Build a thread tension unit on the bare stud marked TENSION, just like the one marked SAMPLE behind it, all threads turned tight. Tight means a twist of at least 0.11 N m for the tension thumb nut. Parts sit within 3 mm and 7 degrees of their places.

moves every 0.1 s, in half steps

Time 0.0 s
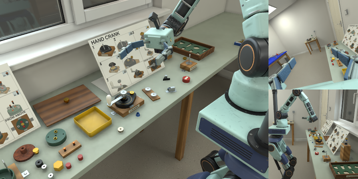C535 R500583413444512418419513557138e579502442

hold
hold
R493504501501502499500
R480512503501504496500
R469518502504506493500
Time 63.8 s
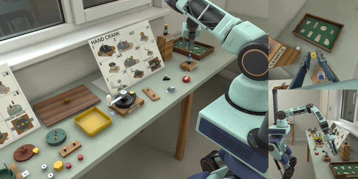C535 R578640561502586550600500496024e540543455

R501446412499488499500e484410449
R503458402499488499500e487416446
R504476407499490501500e492434455
R507496421497492500500
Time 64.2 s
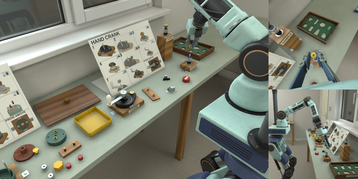C535 R578630542498586551600500504024e537525444

R506518449497496500500
R502532476
R501528493
hold
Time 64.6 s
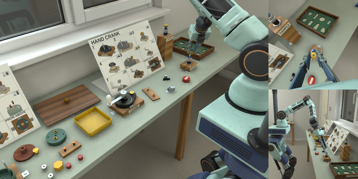C535 R579635535497587550600500506024e537524443

hold
hold
hold
R500500514
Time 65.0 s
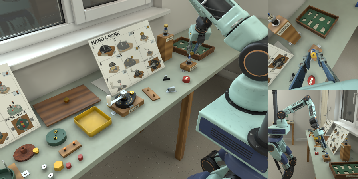C535 R579635535497587550600500506024e537524443

R498502530
R498504533
R500506523
R498508513
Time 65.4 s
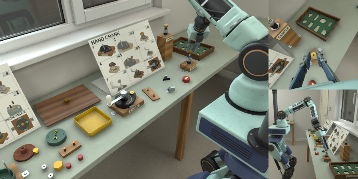C535 R579636541497587550600500506024e539527446

R499510504
R499510501
R500510500
hold
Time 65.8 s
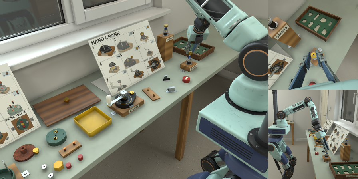C535 R578638541497587550600500506024e539528447

R501502499
hold
R500500500
hold
R500504500
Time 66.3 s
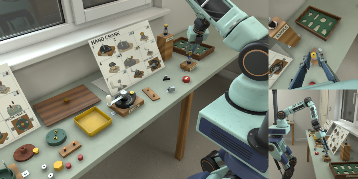C535 R578638541497587550600500506024e539528447

R500506500
R500506500e496510501
R500506500
R500506500
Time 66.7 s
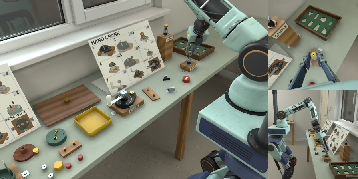C535 R578640541497587550600500506024e538530447

R500500500
hold
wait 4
R501500501500500500511
hold
